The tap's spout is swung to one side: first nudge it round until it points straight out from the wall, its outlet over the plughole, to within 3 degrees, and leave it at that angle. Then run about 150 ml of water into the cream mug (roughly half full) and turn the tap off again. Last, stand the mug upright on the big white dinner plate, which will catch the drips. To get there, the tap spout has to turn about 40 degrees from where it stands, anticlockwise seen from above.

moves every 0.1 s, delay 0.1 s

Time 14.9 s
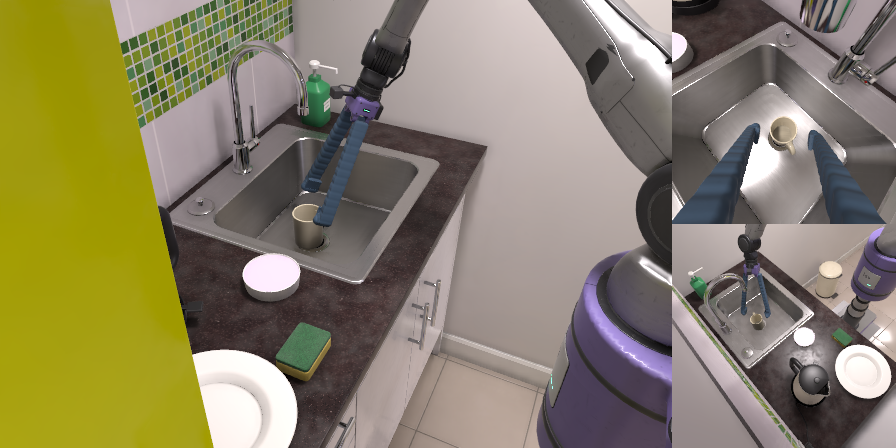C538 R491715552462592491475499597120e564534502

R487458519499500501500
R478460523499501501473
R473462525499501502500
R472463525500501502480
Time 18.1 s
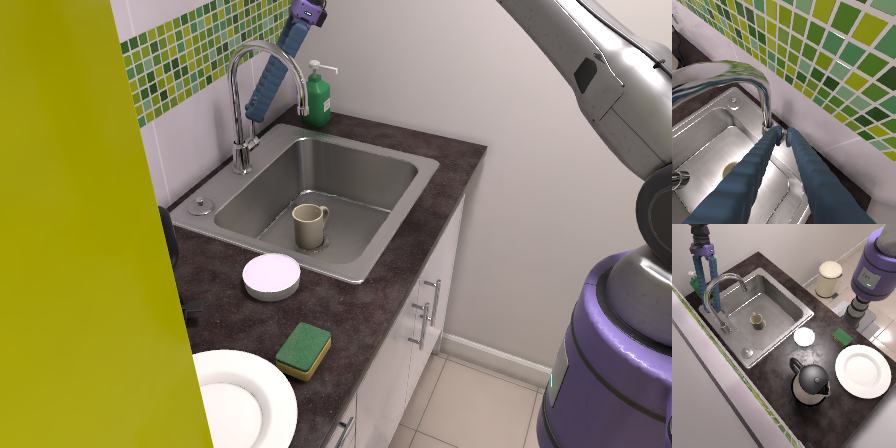C538 R452672586451587496484495599010e555545503

R508498494504500507500
R508498494503499507500
R507498494503499506500
R507499495503499506500
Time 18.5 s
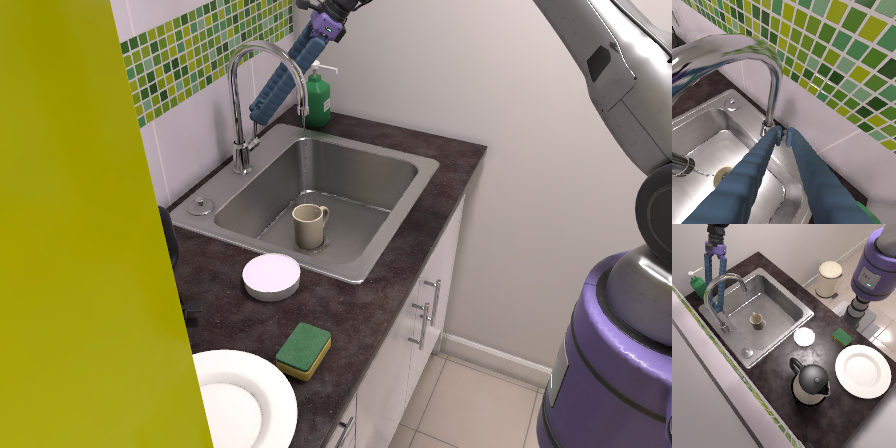C538 R454673584438579502486486598010e564532501

R508499494503500506500
R508499495503500505500
R506498496502499502500
hold
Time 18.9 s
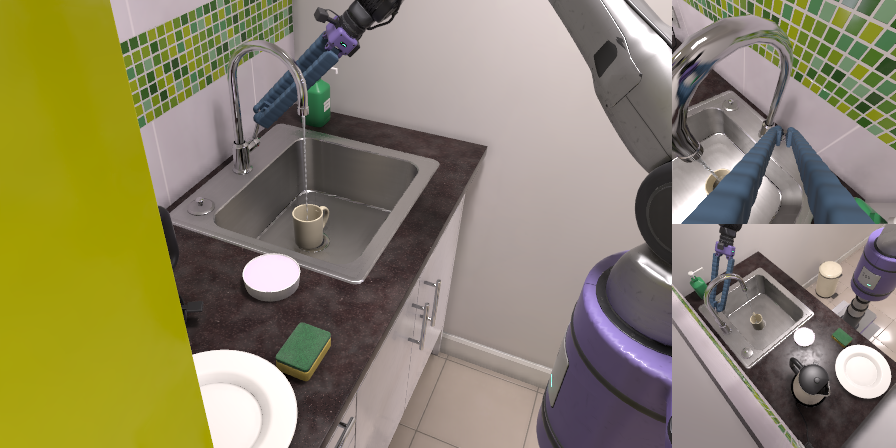C538 R456674583432573506488480597010e568529501

hold
R502497498
hold
hold
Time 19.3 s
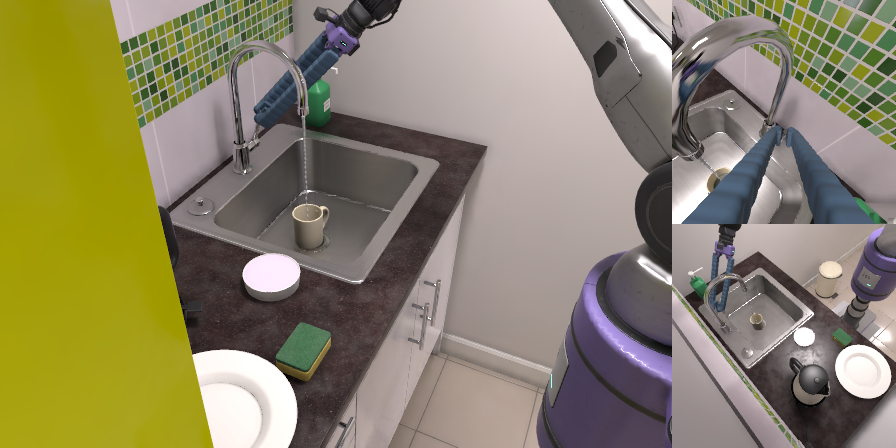C538 R457674583433574505487481597010e568529501

hold
hold
hold
hold
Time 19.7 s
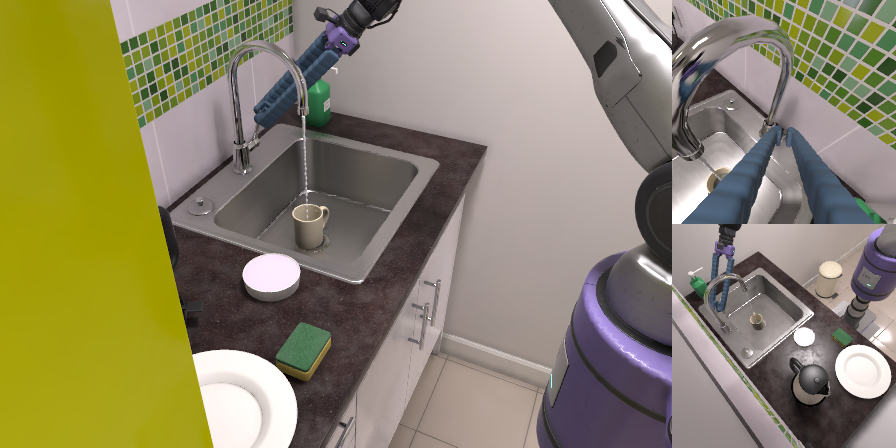C538 R457674583433574505487481597010e568529501

hold
hold
hold
hold
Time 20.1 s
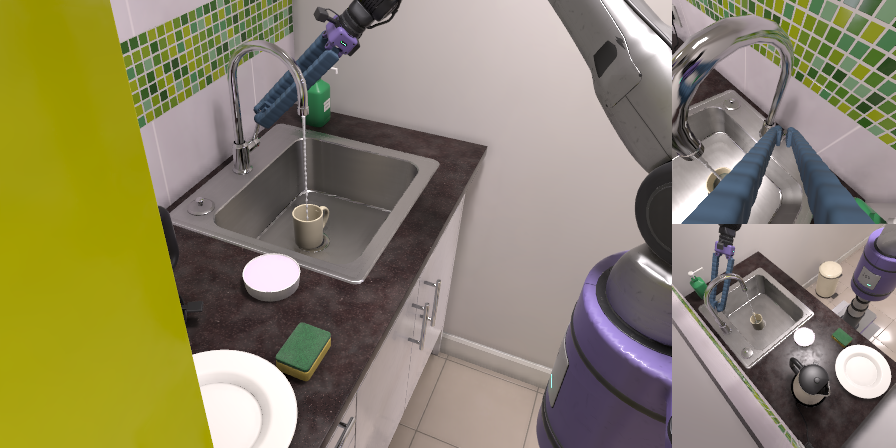C538 R457674583433574505487481597010e568529501

hold
hold
hold
hold
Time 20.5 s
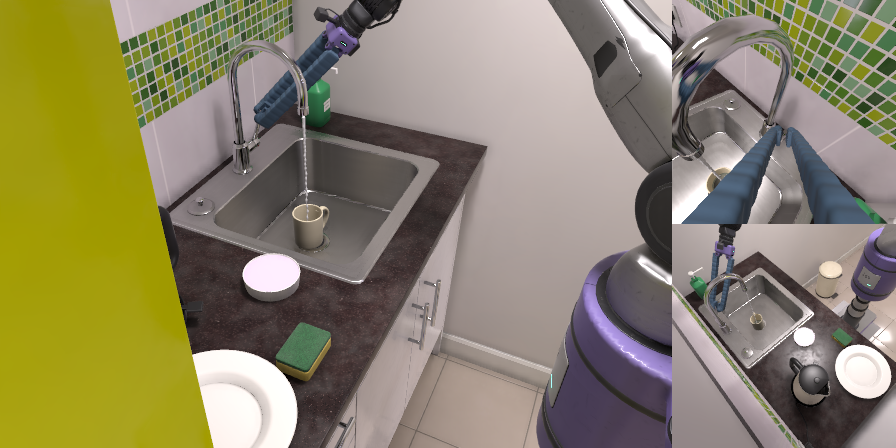C538 R457674583432574505487481597010e568529501

hold
hold
hold
hold
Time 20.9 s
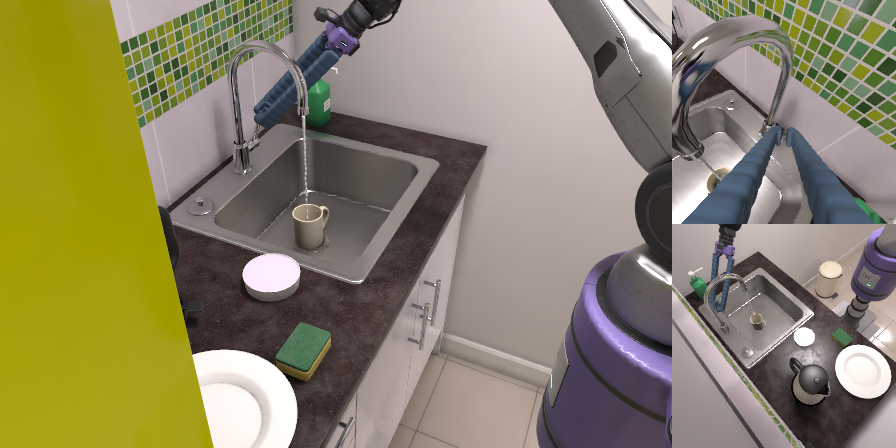C538 R457674583432574505487481597010e568529501

hold
hold
hold
hold
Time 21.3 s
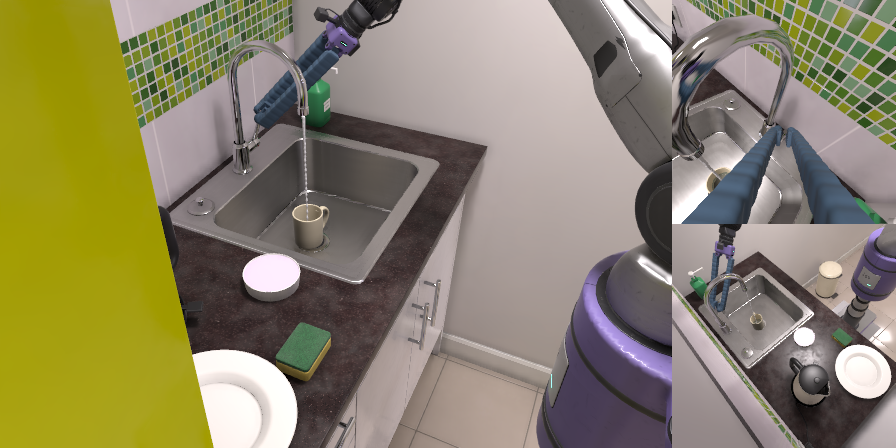C538 R457674583432574505487481597010e568529501

hold
hold
hold
hold
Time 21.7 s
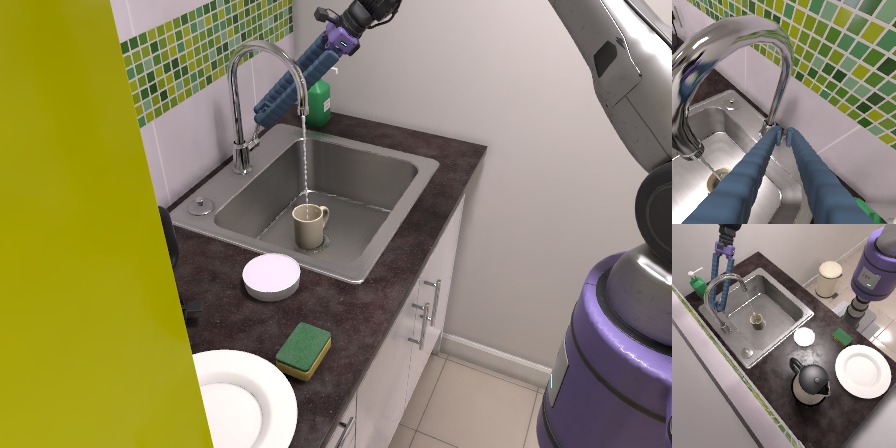C538 R457674583432574505487481597010e568529501

hold
hold
hold
hold
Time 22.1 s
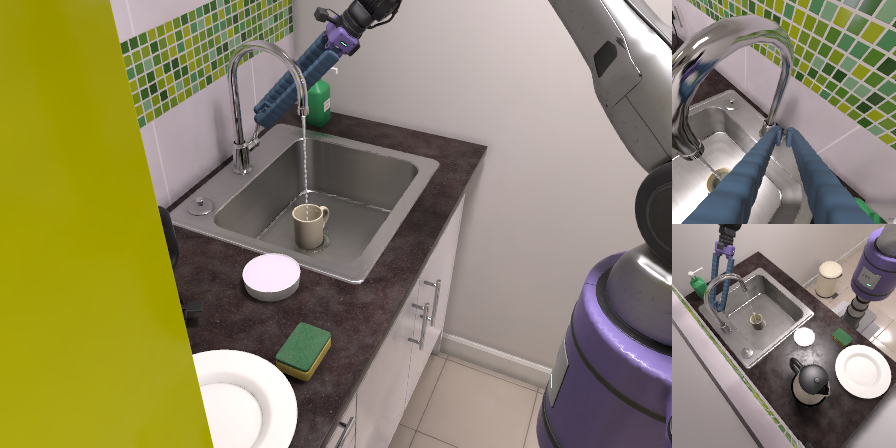C538 R457674583432574505487481597010e568529501

hold
hold
hold
hold
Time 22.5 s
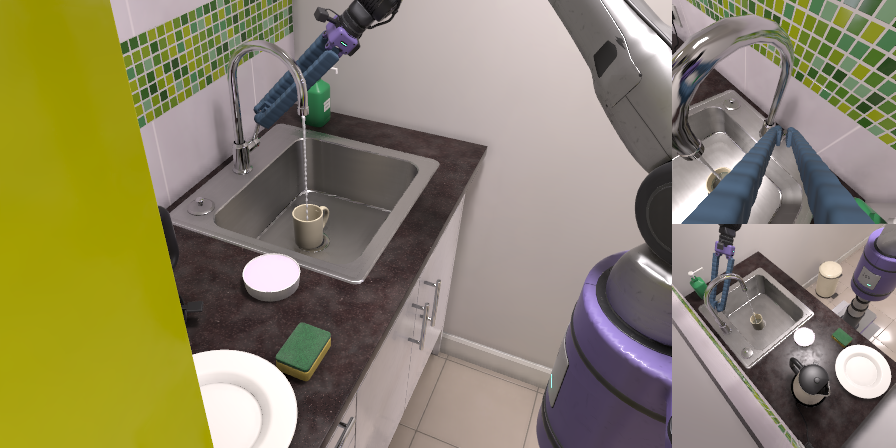C538 R457674583432574505487481597010e568529501

hold
hold
hold
hold
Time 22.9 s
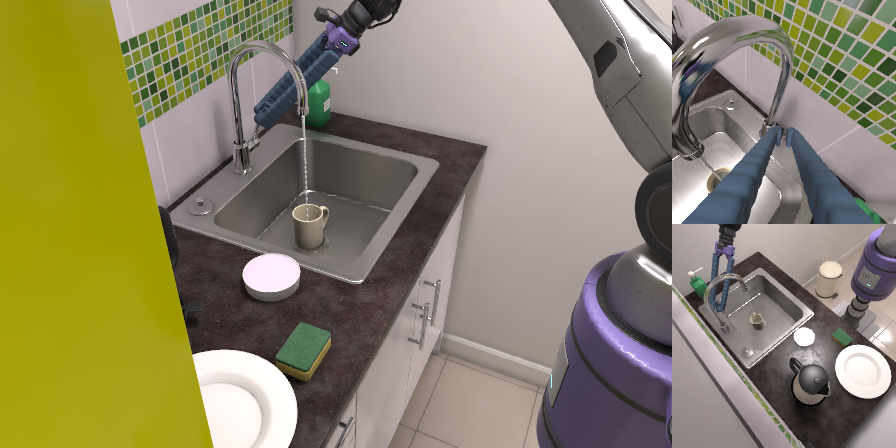C538 R457674583432574505487481597010e568529501

hold
hold
hold
hold
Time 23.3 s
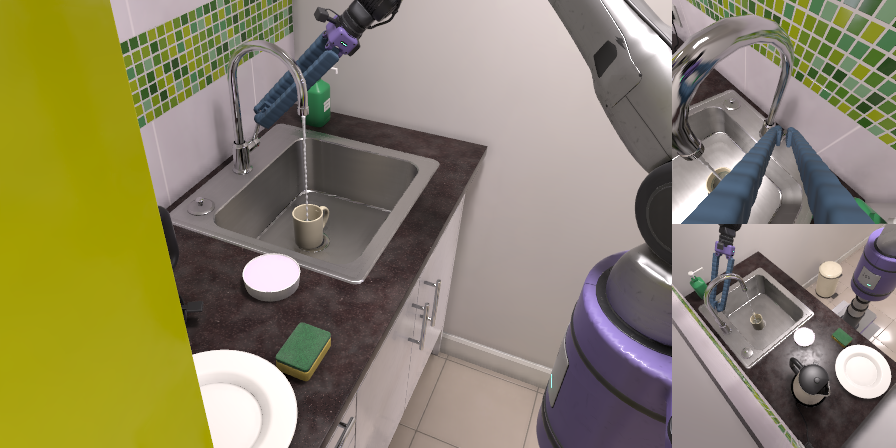C538 R457674583432574505487481597010e568529501

hold
R498496499498500496500
R495495500496500492500
R490494502494500489500
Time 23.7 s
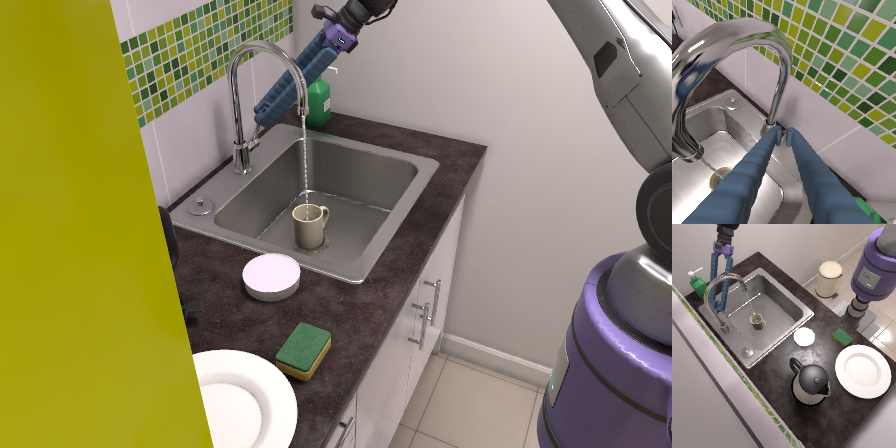C538 R457674583436577503486484598010e567530501

R487494503494500489500
R487495504495500490500
R487496503496500491500
R489497503497501492500
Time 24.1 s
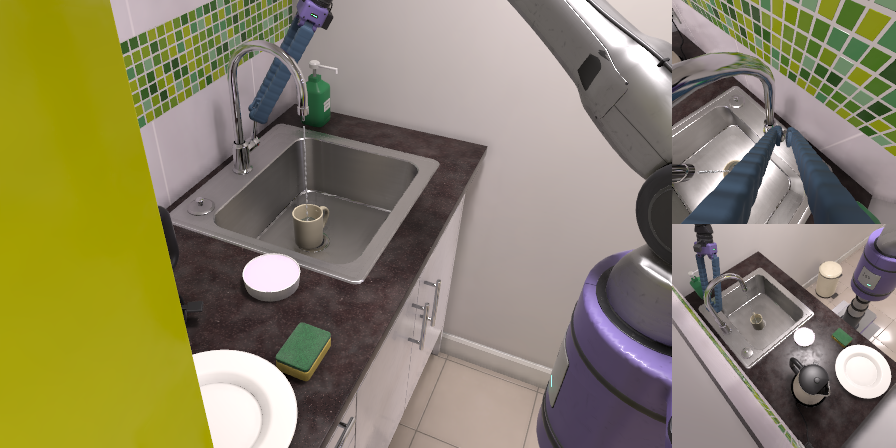C538 R453672585453588494483497599010e557541503

R490497502498501494500
R491498501498500495500
R493498500498500497500
hold
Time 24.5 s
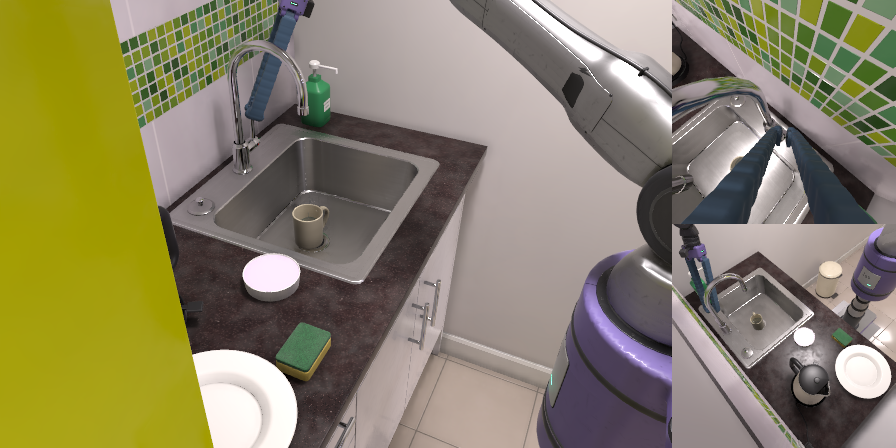C538 R451672586465593490483505599010e548563507

hold
R496498499502500504500
R498498498503500506529
R499498498
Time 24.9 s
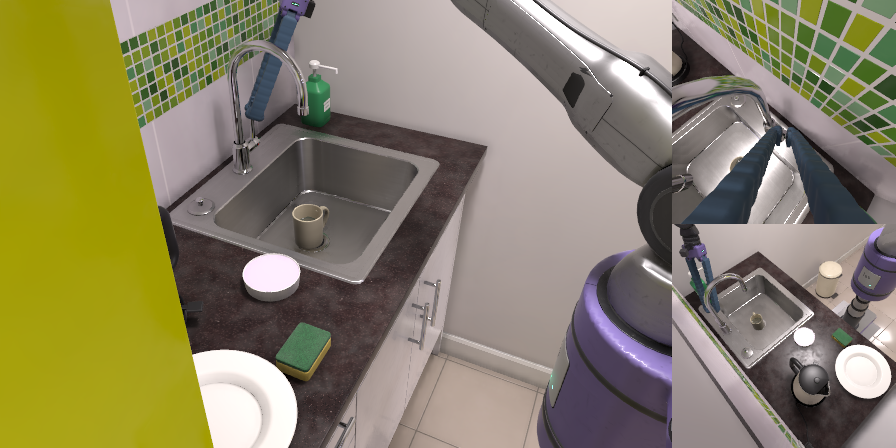C538 R451672586461592491483502599011e549559506

hold
hold
R502497499
R505489500
